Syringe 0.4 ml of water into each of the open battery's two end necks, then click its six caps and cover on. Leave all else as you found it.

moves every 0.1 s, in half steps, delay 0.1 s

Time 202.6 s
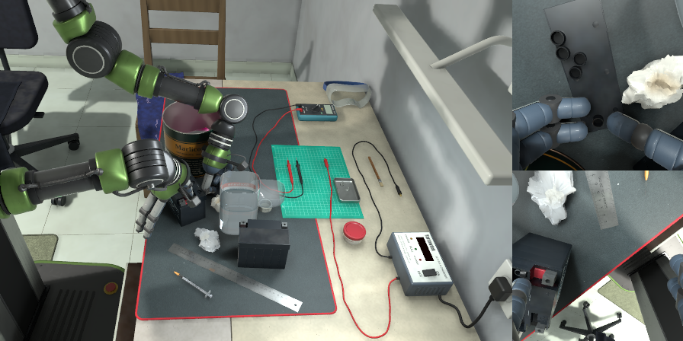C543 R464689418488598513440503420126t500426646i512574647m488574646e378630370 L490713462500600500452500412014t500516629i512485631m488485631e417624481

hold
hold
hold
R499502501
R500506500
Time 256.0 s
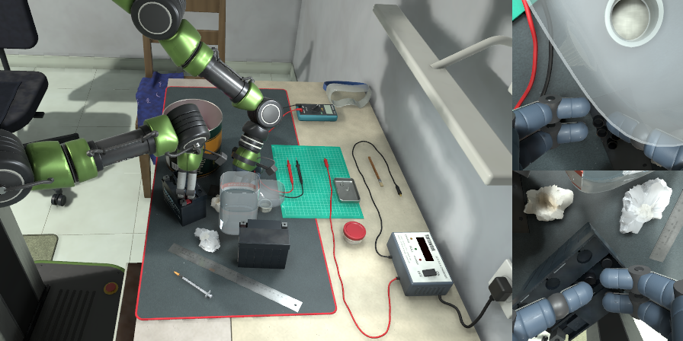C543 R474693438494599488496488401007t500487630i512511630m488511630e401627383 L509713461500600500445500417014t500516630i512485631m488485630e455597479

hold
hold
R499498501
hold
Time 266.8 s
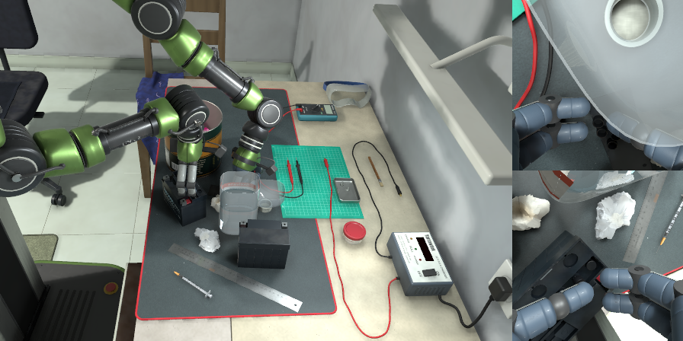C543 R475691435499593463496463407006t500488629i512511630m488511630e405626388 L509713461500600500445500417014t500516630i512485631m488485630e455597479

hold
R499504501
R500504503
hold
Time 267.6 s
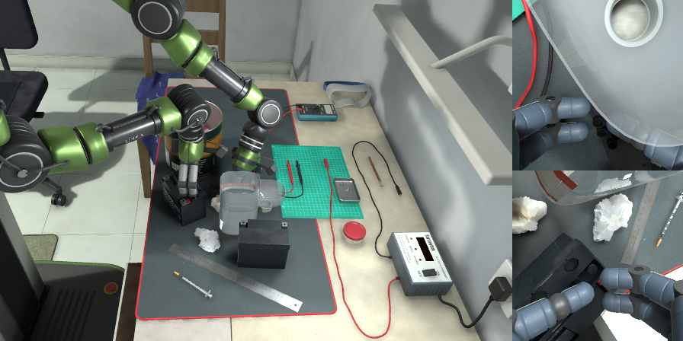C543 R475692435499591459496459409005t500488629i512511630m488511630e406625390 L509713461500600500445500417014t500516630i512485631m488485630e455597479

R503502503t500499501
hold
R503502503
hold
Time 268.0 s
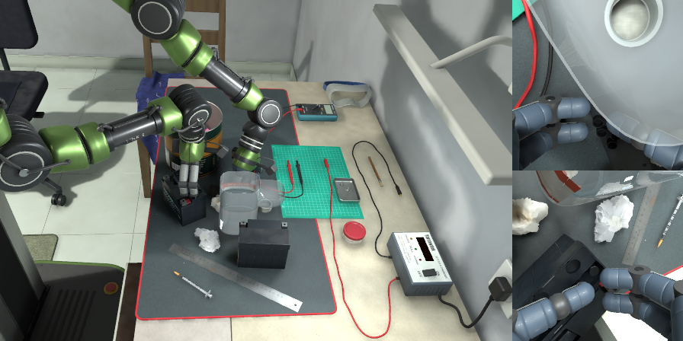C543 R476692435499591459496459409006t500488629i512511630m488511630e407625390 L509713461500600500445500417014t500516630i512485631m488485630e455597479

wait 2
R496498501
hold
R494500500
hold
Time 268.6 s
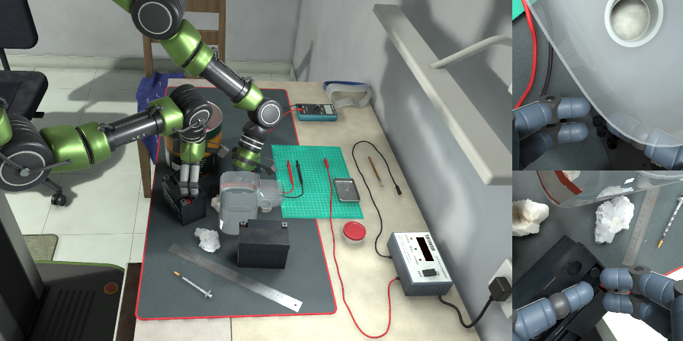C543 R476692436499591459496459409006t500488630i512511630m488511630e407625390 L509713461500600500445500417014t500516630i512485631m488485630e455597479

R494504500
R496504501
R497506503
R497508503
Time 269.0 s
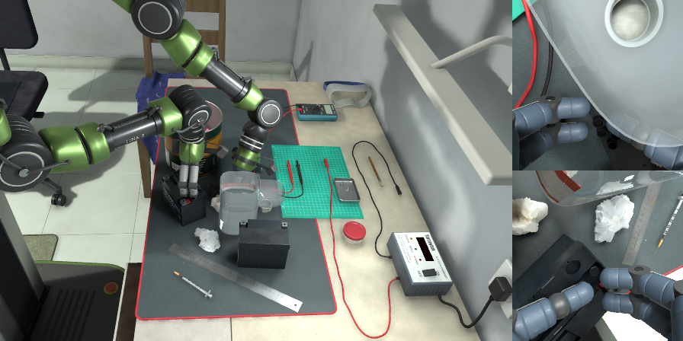C543 R476692435499591459496459409006t500488630i512511630m488511630e406625390 L509713461500600500445500417014t500516630i512485631m488485630e455597479

hold
hold
hold
hold
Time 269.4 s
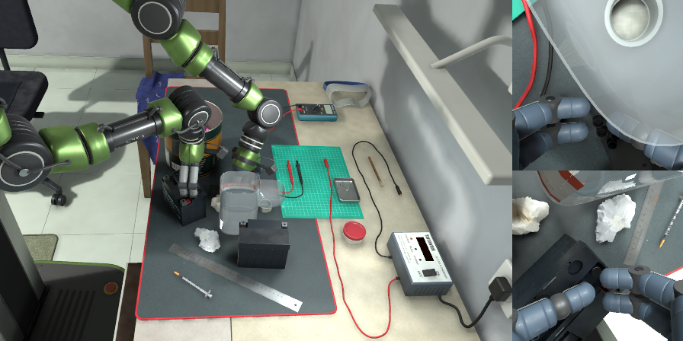C543 R476693436499591459496459409005t500489629i512511630m488511630e406625390 L509713461500600500445500417014t500516630i512485631m488485630e455597479

R497498500
R497492500t500493501i500504500m500504500 Lt500496500i500504500m500504500
R497486500t500492501 Lt500495500i500505500m500505500
R499480501t500493501i500504500 Lt500495500i500505500
R497474503t500497500 Lt500495500i500505500m500505500
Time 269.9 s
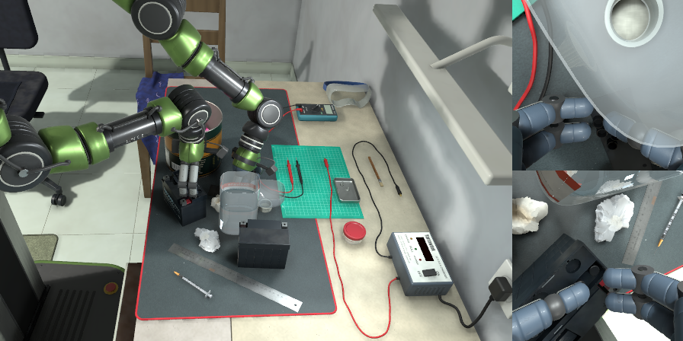C543 R475692435499591459496459409014t500483630i512514630m488514630e406625390 L509713461500600500445500417007t500513630i512489631m488488630e455597479

R497470503t500501500 Lt500495500i500505500m500505500
R496470504 Lt500495500i500505500m500505500
R496472504t500502500 Lt500499499i500500499m500500499
R497478503 Lt500498498i500500499m500502498
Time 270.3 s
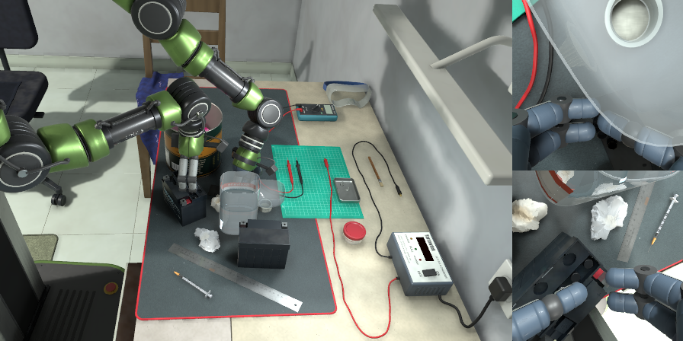C543 R475687436499591459496459409015t500483630i512515630m488515630e406625390 L509713461500600500445500417000t500509630i512494631m488491631e455597479

R499484504 Lt500497497i500500499
R499490501 Li500502499m500504498
hold
Lt500498499i500501500m500503499
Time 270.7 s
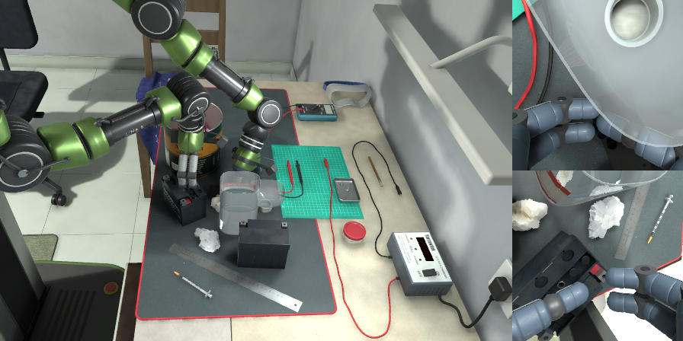C543 R475685436499591459496459409014t500484630i512515630m488515630e406625390 L509713461500600500445500417000t500508629i512494630m488491631e455597479

Lt500499500
hold
hold
hold
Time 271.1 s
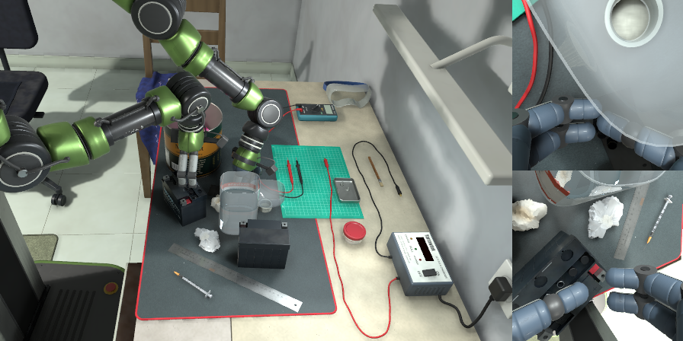C543 R475684436499591459496459409014t500484630i512515630m488515630e406625390 L509713461500600500445500417000t500508629i512495630m488491631e455597479

hold
R498498507506500503500 L493486501e453554501
R498498513511498509500 L491476503
R498496521521498513500 L487466501
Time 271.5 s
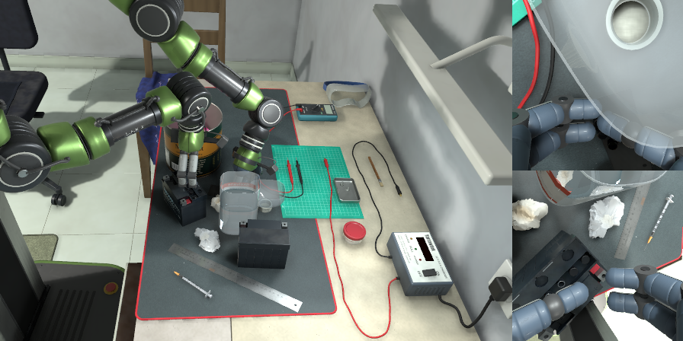C543 R475684436498592461497460408014t500484630i512515630m488515630e406625390 L509713461500600500445500417000t500508630i512495630m488491631e454598479

R497494528529498519500 L486456503
R497492534536498523500 L490442504499498501500
R499492537541498525500 L494432506497494503500t500497499
R501490538543498525500 L494434508491482508500
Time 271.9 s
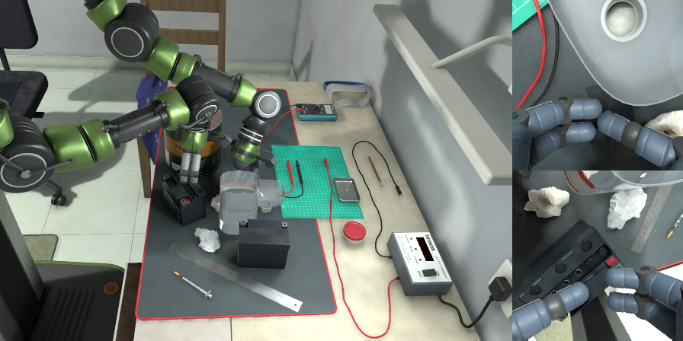C543 R475684441489596475501475403014t500484630i512515630m488515630e408625390 L508706461500600500445500416000t500509630i512495630m488491631e440611480

R501486538545502523500 L493444510486472514500t500497498m500504498
R502482537543504522500 L491454511483464520500t500497498i500501500
R504480535543504522500 L493458513481462521500
R507478535545506521500 L493460513480462522500t500498499m500503498
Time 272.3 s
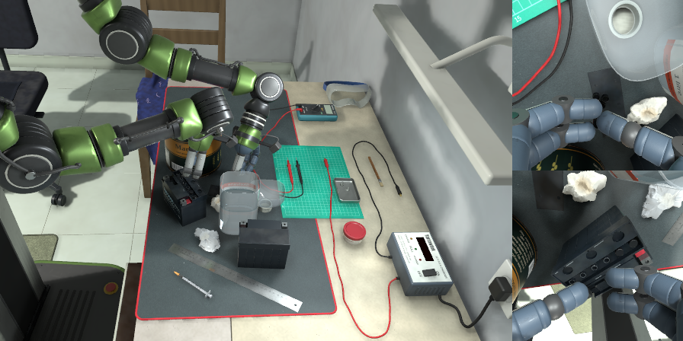C543 R475682447476597498502499400014t500484630i512515630m488515630e412624389 L507697462493599492459490410000t500508630i512495630m488491631e436614482

R507476535546508519500 L493460513478462524500
R508472534546512519500 L490460513477462522500i500499500
R512470533545512518500 L490460513477462522500
R514468531545514518500 L488460514476464524500
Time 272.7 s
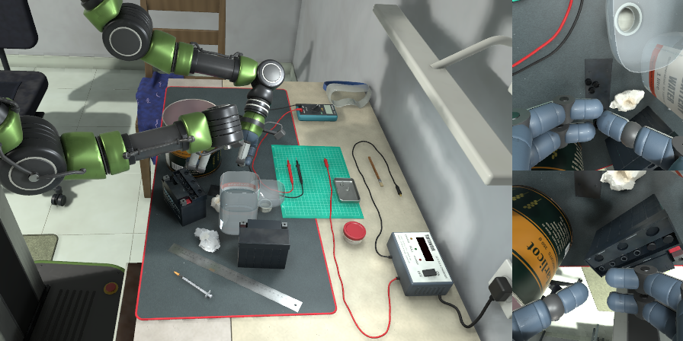C543 R476678453466591523497524403014t500484630i512515630m488515630e415623387 L506691464484596478480475405000t500508630i512495630m488491631e436614486

R517466529544516516500 L490460513477464525500
R518466527544518516500 L488460514476466526500
R521464524544520516500 L490460513474466525500
R522464523544520516500 L488460514473468526500
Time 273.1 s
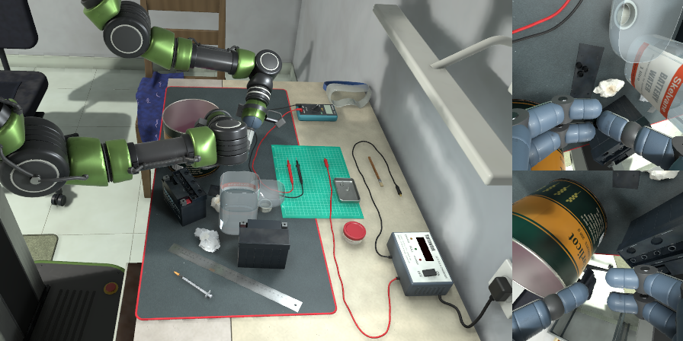C543 R479672458461579547486545412014t500484630i512515630m488515630e417622386 L505685465477590462503462407000t500508630i512494630m488491631e435615490

R525462520542522515500 L488460514473468526500
R527462519541522513500 L488460514473468526500
R529462516541524513500 L488460514471470525500
R529462513541526513500 L488460514468470525500
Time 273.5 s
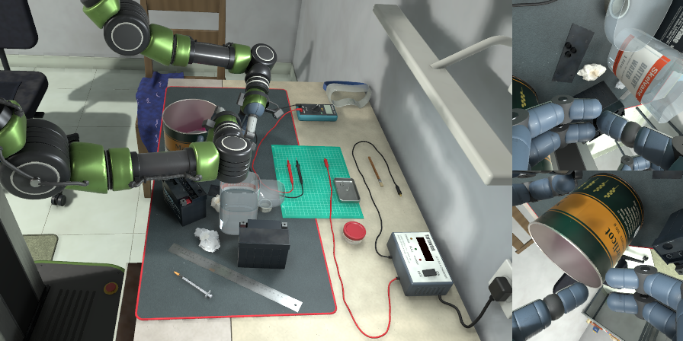C543 R483666462462562568472562427014t500484630i512515630m488515630e419622384 L503678467473579445525451416000t500508630i512494630m488491631e433615493

R532462510541528513500 L488460514467472526500
R535462508539530515500 L488462514467472526500
R535462505538530513500 L488460514467474526500
R535464502538530513500 L488460514466476525500
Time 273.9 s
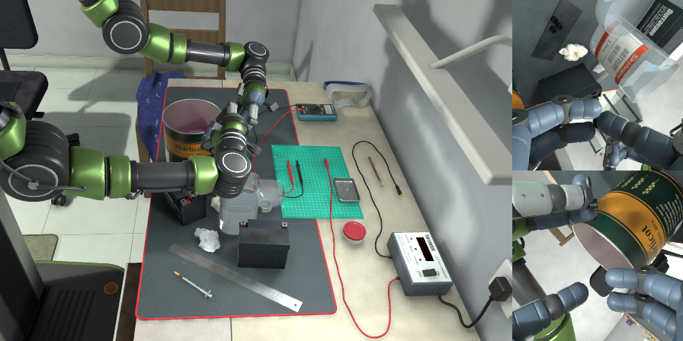C543 R489659463469543585457573447014t500484630i512515630m488515630e419622383 L502672468472564428545443431000t500508630i512494630m488491631e431616496

R535466502535530513500 L488460514466476525500
R533470502534530512500 L486460514463476525500
R525474506531528512500 L486460514463478525500
R517484520522520509500 L486460514461480523500
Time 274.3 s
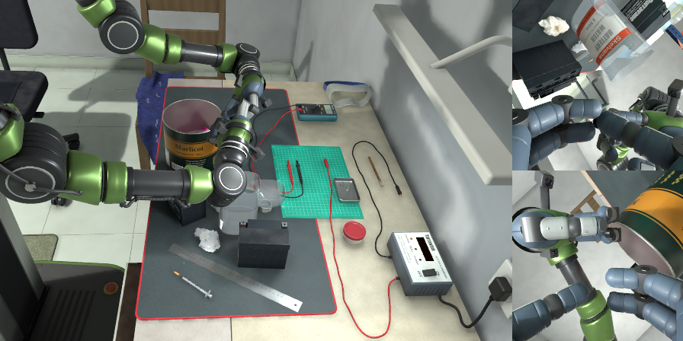C543 R495654464481523595445578470014t500484630i512515630m488515630e418623382 L501665470475546414561439450000t500508630i512494630m488491631e428617498

R509490533 L487460513460482522500
R505494531 L487462513459482521500
L489464511462484518500
L490468510467486515500
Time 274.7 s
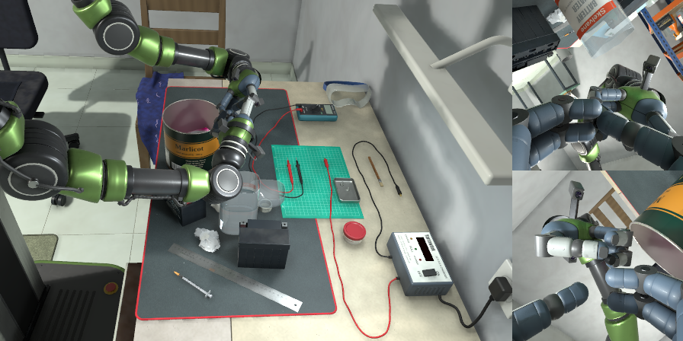C543 R498652468487515598441578480014t500484630i512515630m488515630e418622384 L499658471481523405573438470000t500508630i512494630m488491631e425619499

L490476507476490512500
L491484506
hold
L497496503496498501500
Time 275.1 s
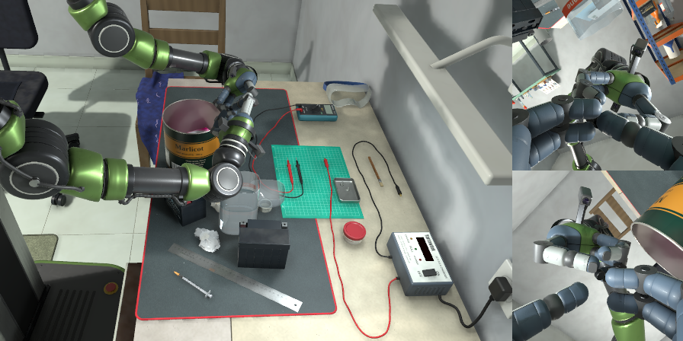C543 R498652468487515598441578480014t500484630i512515630m488515630e418622384 L498654472485510402578440482000t500508630i512494630m488491631e422620499

hold
hold
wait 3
R496500501 L499500501
L499502501
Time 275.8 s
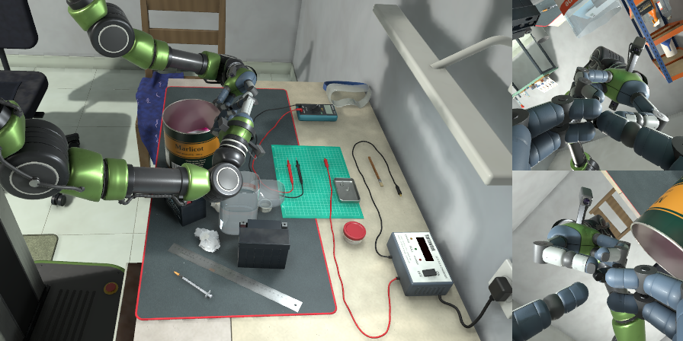C543 R498652468487515598441578480014t500484630i512515630m488515630e418622384 L498654472485509401578440483000t500508630i512494630m488491631e421621499

hold
hold
hold
R494498506496496501500
R493498510491492503500
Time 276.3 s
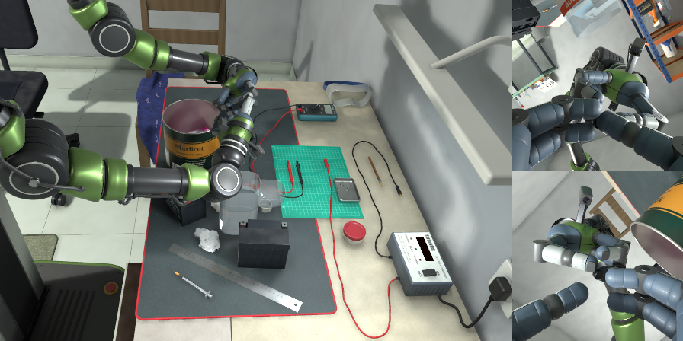C543 R497652468487515598441578480014t500484630i512515630m488515630e418622384 L498655472485509401578440483000t500508630i512494630m488491631e422620499

R491498517489488503500
R491500520489488503500
R491502522
R493502524
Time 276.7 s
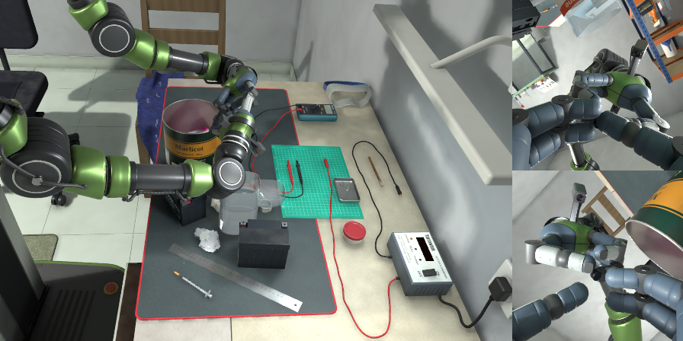C543 R497652470482520596441576474014t500484630i512515630m488515630e419622385 L498655472485509401578440483000t500508630i512494630m488491631e422620499

R493502521
R494502517
hold
hold
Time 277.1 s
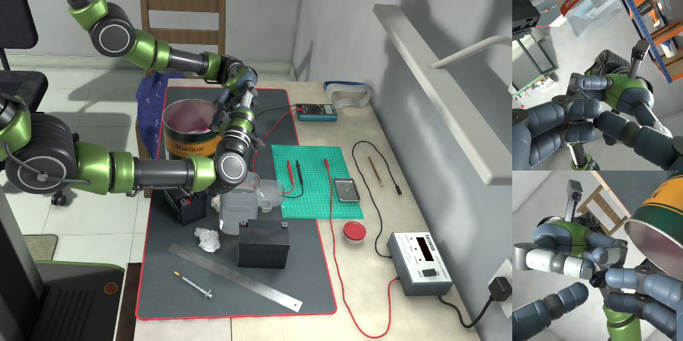C543 R496652473480521596441575471014t500484630i512515630m488515630e420621386 L498655472485509401578440483000t500508630i512494630m488491631e422620499

hold
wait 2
Rt500504500i500496500m500496500
Rt500505500i500495500m500495500
R497500503t500505500
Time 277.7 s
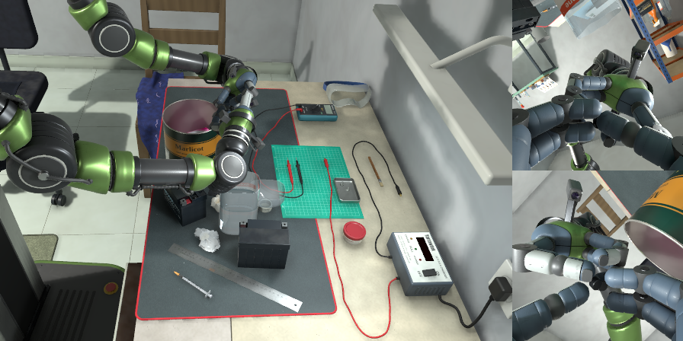C543 R496653474480521596441575471011t500485630i512514631m488513630e421621386 L498655472485509401578440483000t500508630i512494630m488491631e422620499

Rt500502499i500499500m500499500
Rt500502498i500499499m500499499
Rt500502498i500498499m500499499
Rt500502499
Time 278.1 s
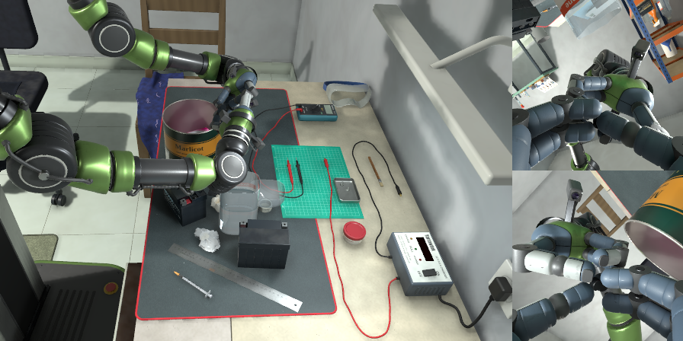C543 R496653474480521596441575471005t500489629i512511630m488510630e421621387 L498655472485509401578440483000t500508630i512494630m488491631e422620499

Rm500499500
hold
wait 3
Lt500499499m500502499
Lt500501500m500501500
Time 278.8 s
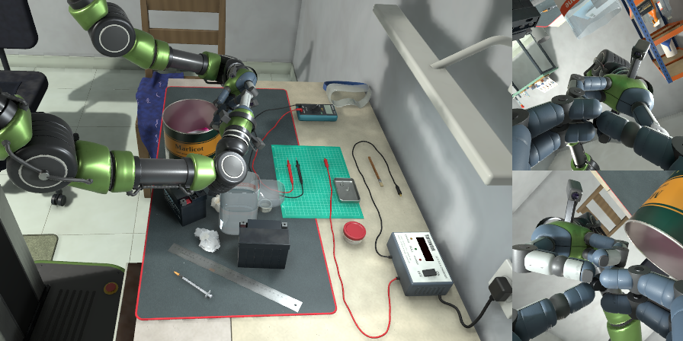C543 R496653474480521596441575471004t500489629i512511630m488509630e421621387 L498655472485509401578440483000t500508630i512494630m488491631e422620499

Lt500502500i500498500m500498500
Lt500503500i500497500m500497500
Lt500504500i500495500m500495500
Lt500507500i500493500m500494500
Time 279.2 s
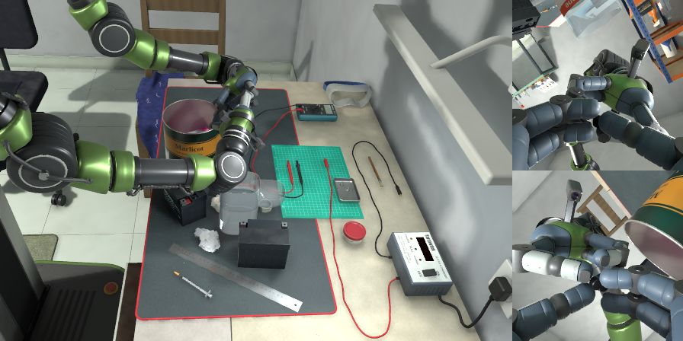C543 R496653474480521596441575471004t500489629i512511630m488509630e421621387 L498655472485509401578440483002t500510630i512493630m488489631e422620499

Li500494501m500496500
Li500495501
Lt500501500
hold
hold
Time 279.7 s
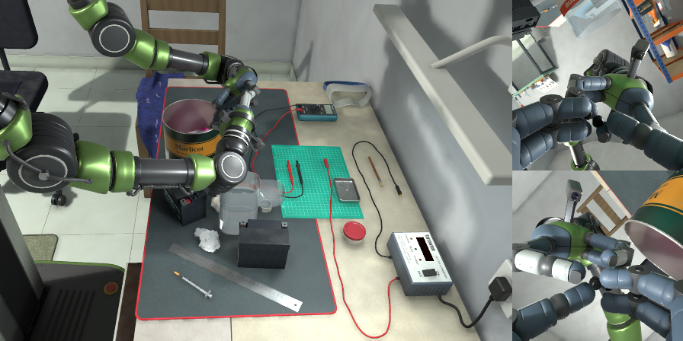C543 R496653474480521596441575471004t500489629i512511630m488509630e421621387 L498655472485509401578440483014t500516630i512485630m488485631e422620499

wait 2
L499498504
L500500511
Rt500501500 L503500520
L504500527
L505498534
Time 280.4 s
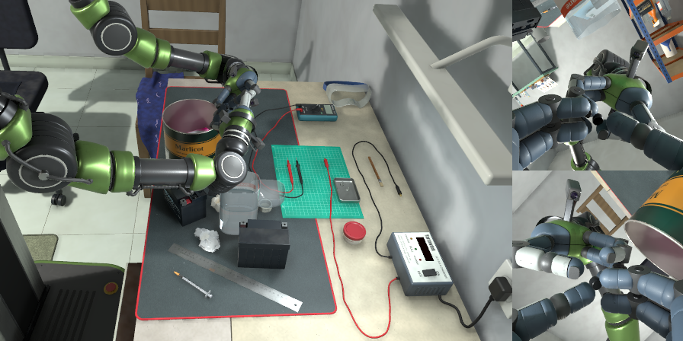C543 R496653474480521596441575471004t500489629i512511630m488509630e421621387 L499655474485509401578440483014t500516630i512485630m488485631e423620500

L502498531
hold
hold
L497498506
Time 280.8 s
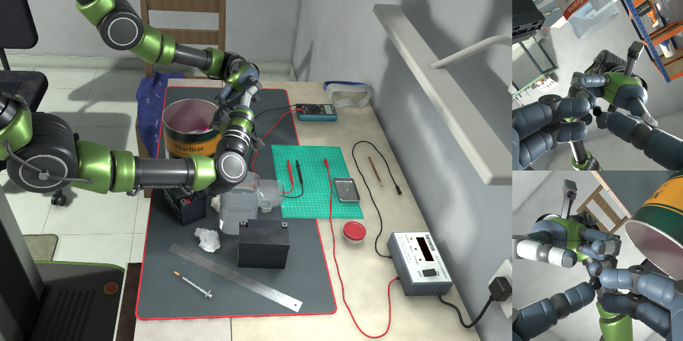C543 R496653474480521596441575471004t500489629i512511630m488509630e421621387 L500655478485508401578440483014t500516630i512485630m488485631e426618503

L497498503
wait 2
R492502500494496497500 L499502499506502497500
R486508500489492494500 L500508497513506496500
R475516497482486490500 L502516493521510493500
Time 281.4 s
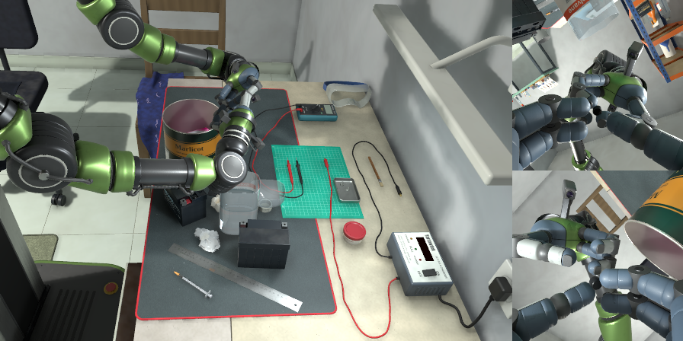C543 R496653474480522596441575471004t500489629i512511630m488509630e421621386 L500655478485509402578440483014t500516630i512485630m488485631e426617503

R466524497476480487500 L502524490530512491500
R460530494472476483500 L504530487536516488500
R458532491466474480500 L504532487538518485500
R458534488464474480500 L504532485541518482500
